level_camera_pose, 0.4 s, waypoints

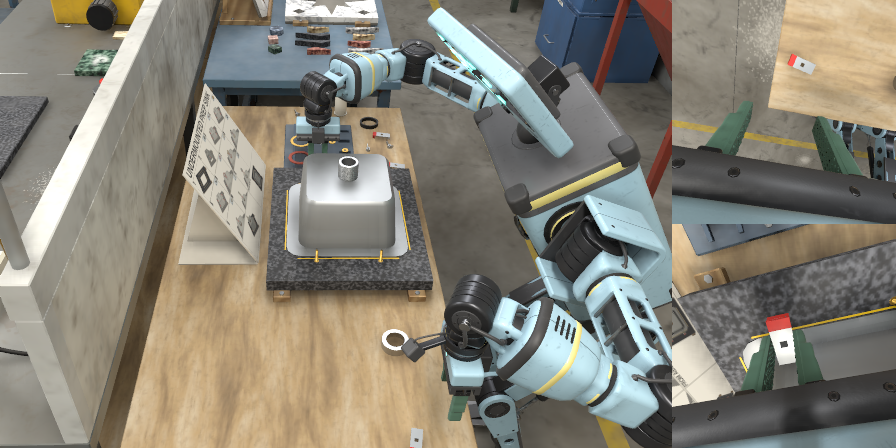R -17 964 1436, 1 100 -5, 100 0 3, 21. L 219 883 644, 0 100 0, -1 0 100, 66. Base. Camera 1076, 2 63 77, 100 -3 0
R496741609501600495600500503021 L555721411500600500499500600066 B500500500

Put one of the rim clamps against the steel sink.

R495744609500600495600500503000
